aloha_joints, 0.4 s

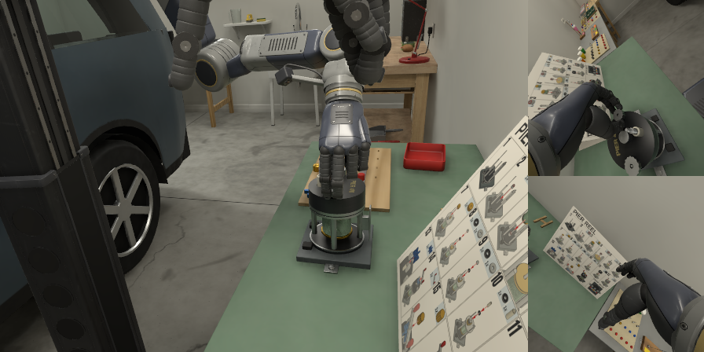R joints 93 49 -53 121 61 -100 1, 368 -392 1248, 0 0 -100, 100 0 0, 96, tips 15 -12 123, 21 106 124, 4 106 125, -13 107 122, -28 104 102. L joints -6 28 -27 68 46 -78 -68, 433 -65 994, 0 0 -100, 12 99 0, 18, tips 14 -30 124, 24 -63 125, 6 -63 125, -10 -40 61, -21 -39 55. Torso joints 817. Base. Camera 389 -649 1288, -11 90 -42, 99 8 -8
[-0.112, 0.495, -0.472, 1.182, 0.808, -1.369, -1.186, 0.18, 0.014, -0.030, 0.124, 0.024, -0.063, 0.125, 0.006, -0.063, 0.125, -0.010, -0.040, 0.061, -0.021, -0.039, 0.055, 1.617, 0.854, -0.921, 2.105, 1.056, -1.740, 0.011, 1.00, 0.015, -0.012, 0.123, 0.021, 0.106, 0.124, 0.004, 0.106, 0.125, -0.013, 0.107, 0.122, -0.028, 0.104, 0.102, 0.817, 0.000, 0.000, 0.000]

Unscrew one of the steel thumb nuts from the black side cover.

[-0.198, 0.239, -0.433, 1.489, 0.266, -1.081, -0.272, 0.02, 0.017, -0.044, 0.120, 0.023, -0.056, 0.123, 0.006, -0.057, 0.123, -0.009, -0.041, 0.057, -0.021, -0.040, 0.053, 1.615, 0.854, -0.923, 2.101, 1.054, -1.738, 0.010, 1.00, 0.015, -0.012, 0.123, 0.021, 0.106, 0.124, 0.004, 0.106, 0.125, -0.013, 0.107, 0.122, -0.028, 0.104, 0.102, 0.817, 0.000, 0.000, 0.000]
